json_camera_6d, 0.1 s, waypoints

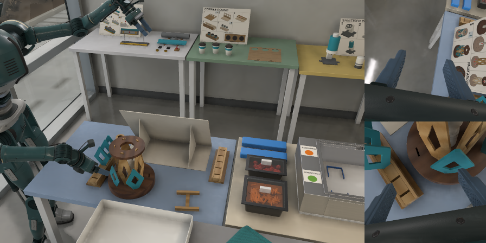R -355 197 1374, 42 37 83, 77 34 -54, 95. L -180 -464 1669, 64 71 29, -23 54 -81, 58. Base. Camera 1055, -2 -83 -56
{"right": {"position": [-0.355, 0.197, 1.374], "rotation": [0.486, -0.863, 0.139, 0.766, 0.344, -0.544], "gripper": 0.095}, "left": {"position": [-0.180, -0.464, 1.669], "rotation": [0.733, -0.449, -0.511, -0.233, 0.540, -0.809], "gripper": 0.058}, "base": [0.000, 0.000, 0.000]}

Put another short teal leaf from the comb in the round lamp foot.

{"right": {"position": [-0.375, 0.172, 1.394], "rotation": [0.389, -0.896, 0.214, 0.861, 0.272, -0.429], "gripper": 0.098}, "left": {"position": [-0.181, -0.464, 1.667], "rotation": [0.736, -0.440, -0.514, -0.236, 0.545, -0.805], "gripper": 0.058}, "base": [0.000, 0.000, 0.000]}
